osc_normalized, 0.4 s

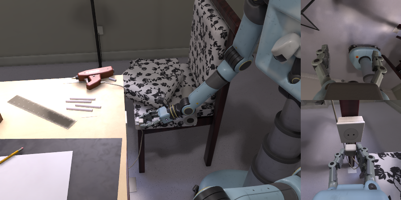R 365 -469 519, 86 -30 -41, -32 -95 1, 30. L 501 241 774, 0 0 -100, 0 -100 0, 104. Camera 715 440 1495, -30 -70 -65, -92 39 1

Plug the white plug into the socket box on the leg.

[0.118, -0.056, 0.001, 0.008, -0.012, 0.049, 0.99, 0.000, 0.000, 0.000, 0.000, 0.000, 0.000, -1.00]
